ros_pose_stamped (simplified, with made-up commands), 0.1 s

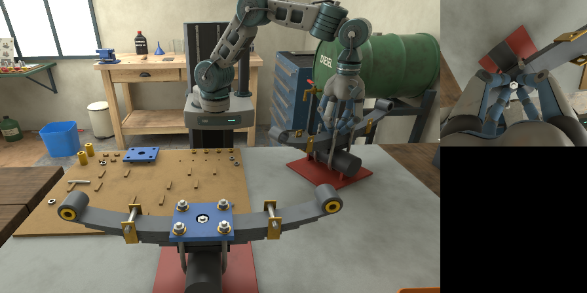R 478 392 156, 0 0 -100, -80 -60 0, 25, tips 0 -22 157, 22 0 157, 0 22 157, -22 0 157. Base. Camera 1216 36 487, -89 1 -46, 2 100 -2
pose: {position: {x: 0.4779, y: 0.3917, z: 0.1555}, orientation: {x: 0.893, y: -0.449, z: -0.001, w: 0.001}}
gripper: {position: 0.0249}
thumb: {thumb_x: 0.0000, thumb_y: -0.0218, thumb_z: 0.1572}
index: {index_x: 0.0217, index_y: 0.0000, index_z: 0.1574}
middle: {middle_x: 0.0000, middle_y: 0.0221, middle_z: 0.1575}
ring: {ring_x: -0.0217, ring_y: 0.0000, ring_z: 0.1572}
base: {forward: 0.0000, left: 0.0000, turn_left: 0.000}

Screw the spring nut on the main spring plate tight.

pose: {position: {x: 0.4773, y: 0.3911, z: 0.1554}, orientation: {x: 0.889, y: -0.457, z: -0.001, w: 0.001}}
gripper: {position: 0.0202}
thumb: {thumb_x: 0.0000, thumb_y: -0.0178, thumb_z: 0.1572}
index: {index_x: 0.0167, index_y: 0.0000, index_z: 0.1574}
middle: {middle_x: 0.0000, middle_y: 0.0171, middle_z: 0.1575}
ring: {ring_x: -0.0177, ring_y: 0.0000, ring_z: 0.1572}
